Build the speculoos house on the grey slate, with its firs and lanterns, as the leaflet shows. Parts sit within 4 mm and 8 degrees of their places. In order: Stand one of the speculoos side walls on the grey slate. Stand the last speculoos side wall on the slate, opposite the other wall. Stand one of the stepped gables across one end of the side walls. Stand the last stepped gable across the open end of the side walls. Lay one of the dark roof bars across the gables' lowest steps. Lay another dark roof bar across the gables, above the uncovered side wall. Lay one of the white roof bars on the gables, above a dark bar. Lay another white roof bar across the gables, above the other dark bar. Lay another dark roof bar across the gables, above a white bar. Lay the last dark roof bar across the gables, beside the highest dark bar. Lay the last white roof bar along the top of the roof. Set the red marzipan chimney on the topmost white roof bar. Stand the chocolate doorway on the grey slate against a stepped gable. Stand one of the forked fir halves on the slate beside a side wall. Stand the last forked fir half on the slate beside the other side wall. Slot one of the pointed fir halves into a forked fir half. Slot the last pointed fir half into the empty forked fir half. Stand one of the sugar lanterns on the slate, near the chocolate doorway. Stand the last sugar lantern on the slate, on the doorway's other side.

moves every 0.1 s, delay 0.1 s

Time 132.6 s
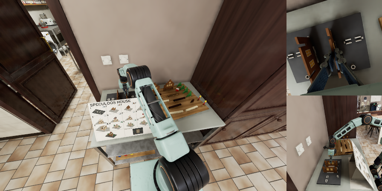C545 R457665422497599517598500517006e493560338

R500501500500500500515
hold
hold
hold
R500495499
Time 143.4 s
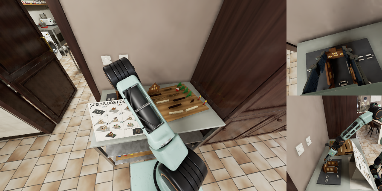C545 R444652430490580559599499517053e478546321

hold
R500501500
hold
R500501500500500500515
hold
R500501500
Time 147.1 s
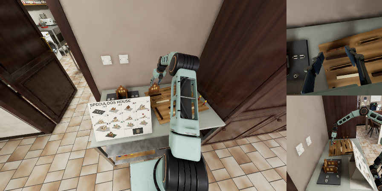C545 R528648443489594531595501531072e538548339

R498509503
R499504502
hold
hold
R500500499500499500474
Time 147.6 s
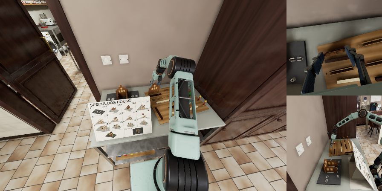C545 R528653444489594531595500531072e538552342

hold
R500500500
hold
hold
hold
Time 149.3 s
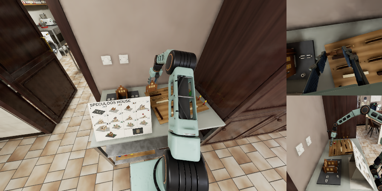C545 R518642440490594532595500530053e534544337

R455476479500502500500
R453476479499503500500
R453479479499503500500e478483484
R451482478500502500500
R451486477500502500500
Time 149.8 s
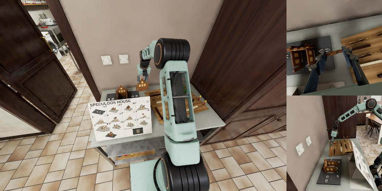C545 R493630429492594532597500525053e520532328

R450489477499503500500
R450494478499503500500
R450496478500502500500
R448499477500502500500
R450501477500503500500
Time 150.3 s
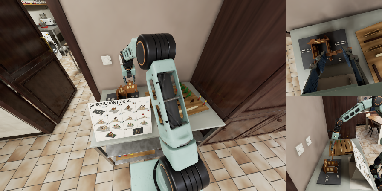C545 R466625416494594533598499521053e506527320

R458504481
R466505484500501501500
R479506490500501501500
R490506496
R497504499
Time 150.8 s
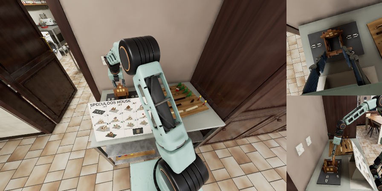C545 R448628408495594533599499517053e495528316

hold
hold
R500500500
R500501500
R500505499
R500509498
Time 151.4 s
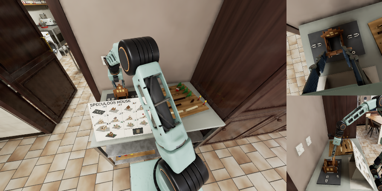C545 R448629408494594533598500517053e495528316

R500513499
R501514499
R501518500
R500520500
R499519500
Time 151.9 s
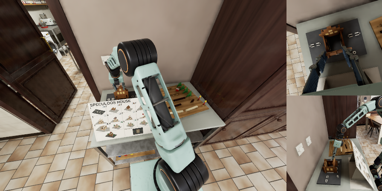C545 R448636407494594533598500517053e493530318

R500516499
R500515500
R500516500
R500518500
R500518500
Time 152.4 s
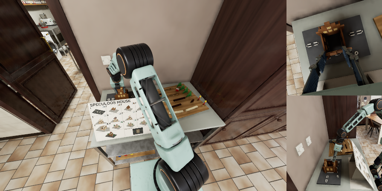C545 R448645407494594533598500517053e491534320

R500513500
R500509500
R500504500
R500501500
hold
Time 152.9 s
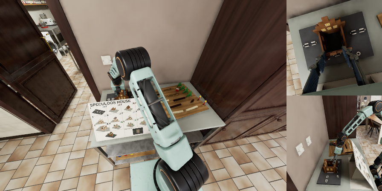C545 R448652407494594533598500517053e490537322

hold
hold
R500501500500500500515
hold
hold
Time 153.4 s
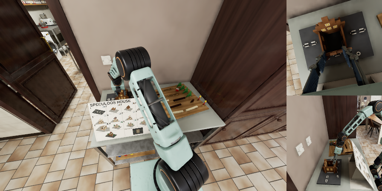C545 R448652407494594533598500517053e490537322

hold
R501496499
R501487496
R501475494
R501460496
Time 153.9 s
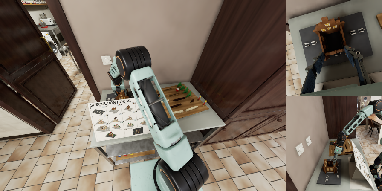C545 R448650406494594533598500517068e491535321

R502450499499500500465
R504446501499501500500
R505446501499502499500
R507446501499503499500
R510446502500504500500
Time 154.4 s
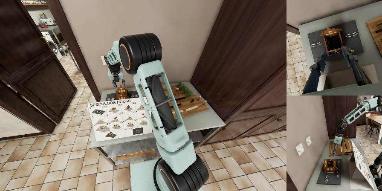C545 R450624406495594533599500516044e496525313

R515448504499505500500
R520448505499507500500
R526453506499510500500
R534459507498513500500
R542470509498516499500
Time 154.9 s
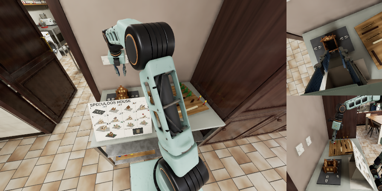C545 R459595408498595532600500504033e502519308

R549482511498518499500
R552495510498518500500
R554503509498518500500
R554509506498518500500
R554512503498519501500
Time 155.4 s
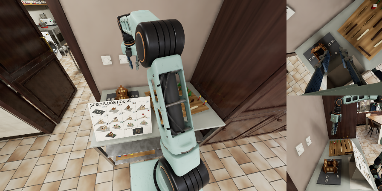C545 R485587413508596527596500472033e507519310

R553514499498518501500
R553517496498517500500
R551520493498517501500
R551522491498517501500
R549524489498516501500
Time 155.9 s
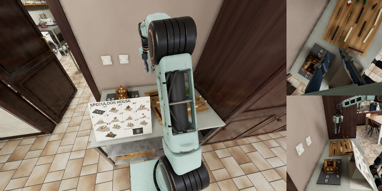C545 R514596412514597520581500442033e514518311

R547525487499515501500
R545527485499515501500
R545528484499515501500
R543532485499514501500
R541535486499513501500
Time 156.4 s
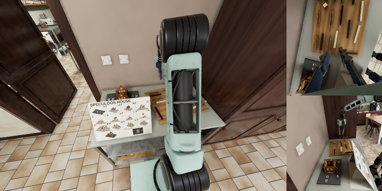C545 R539610405516598513561500421033e520517311

R539538487499512501500
R536540489499511500500
R532543491499510500500
R528546493500508501500
R526549494500507501500
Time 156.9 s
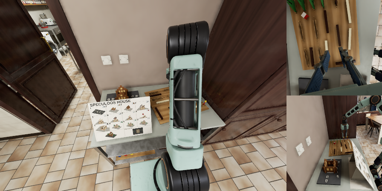C545 R559631398517598507542499409033e526522318

R523549497500505500500
R519551498500503500500
R516550499500502500500
R511542500
R507532501501501500500
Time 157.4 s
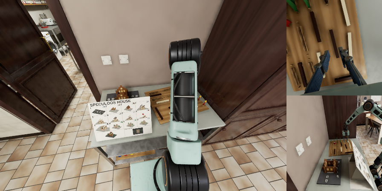C545 R571658396516599505534499406033e532534330

R504520501
R502511501
R500504501
R500501500
hold
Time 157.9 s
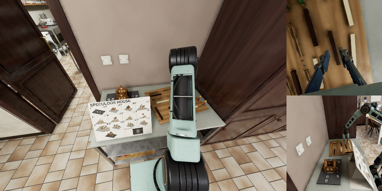C545 R573669397516599505533500406033e534540335

hold
R501507500
R502515501
R503519501
R503518501
R502514500
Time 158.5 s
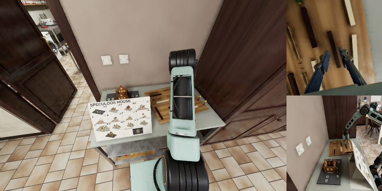C545 R574674397516599505533499406033e535543337

R502509501
R501504501
hold
hold
R500500500500500500476
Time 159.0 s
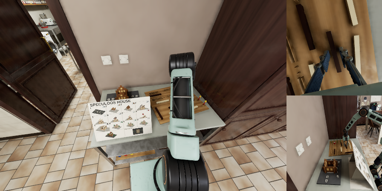C545 R575678397516599505533500406033e536546339

hold
hold
hold
hold
hold
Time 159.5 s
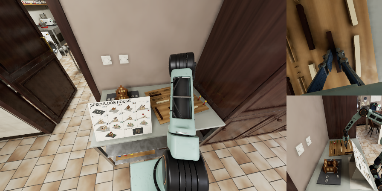C545 R575678397516599505533500406014e536546339

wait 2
R493492501500498500500e501493496
R484485503500494500500e496488493
R470483507500489500500
R456486510499485500500
R448486512499482500500
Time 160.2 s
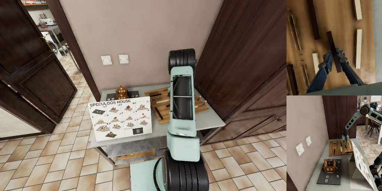C545 R565673399515599507544500410014e534542336

R448487512500482500500
R448488511500482500500
R447487512500482500500
R447487512500482501500
R447487512500481501500
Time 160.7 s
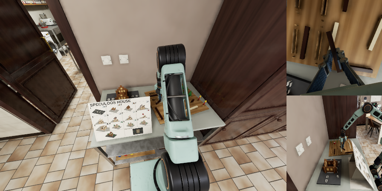C545 R537665406512599512572499431014e522537333

R448487512500481500500
R446487512500481500500
R446487512500481500500
R447487512500482501500
R448488511500482501500
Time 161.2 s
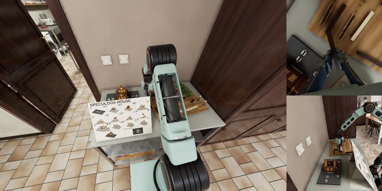C545 R508658412508599515592499460014e513537331

R448488512500482500500
R448488512500482500500
R447487512500482501500
R448487512501482501500
R448488511501482500500
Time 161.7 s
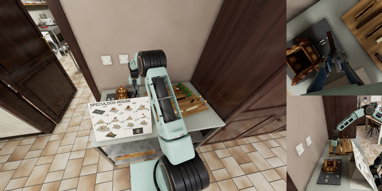C545 R479651418501599516600500493014e505542333

R455493509500484500500
R465497508500487500500
R479501505501492501500
R490504502501497501500
R496503501
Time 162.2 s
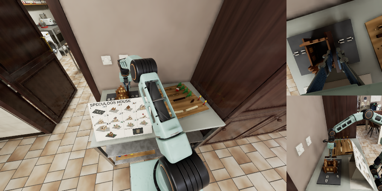C545 R461649422498599517599499516014e498551336

R499501501
hold
hold
R498505499500499500500
R496509499
R496511499
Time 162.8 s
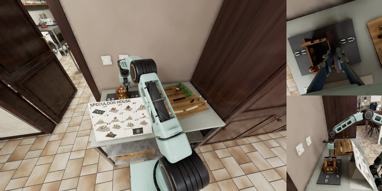C545 R460650423497599517599500517014e498552336

R498510500
R500509500
R500508500
R500507500
R500506500
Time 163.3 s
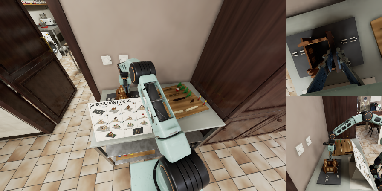C545 R459656422497599517598500517014e497554337

hold
hold
hold
R500501500500500500513
hold
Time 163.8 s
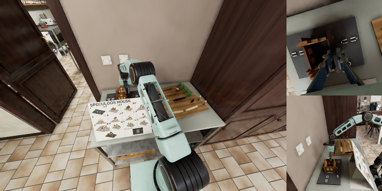C545 R459657422497599517598500517014e497555338

R500501500
hold
R500498500
R502490499
R506481497
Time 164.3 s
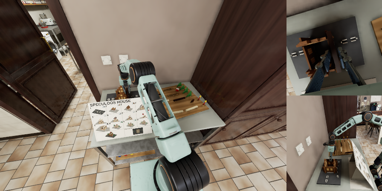C545 R459657422497599517598500517027e497555337

R520475494500499500500
R534473491499498500506
R543473490499498500500
R544475488500497500500
R546478485500497500500
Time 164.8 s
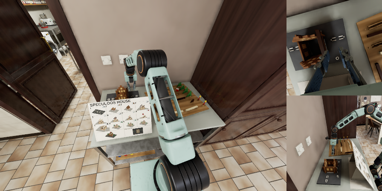C545 R474643418497599517598500520033e505541332

R546482482499498500500
R545489478499497499500
R543495474499497499500
R542500470499498500500
R541503468499498500500
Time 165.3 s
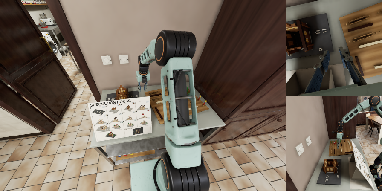C545 R499637406496598517597500525033e520526322

R539507467499497500500
R537511465500497500500e522486481
R537514465500497500500
R536516465499497500500
R534522467499497500500
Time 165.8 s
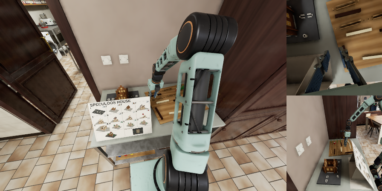C545 R520642388494598517595500531033e532517310

R531527470499497499500
R527535475499498499500
R522541482
R514539491500499500500
R506532497500499500500
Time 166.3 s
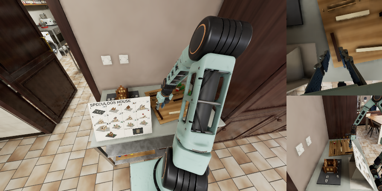C545 R534660374494599516594500534033e540518311

R502522499
R500512501
R500505501
hold
hold
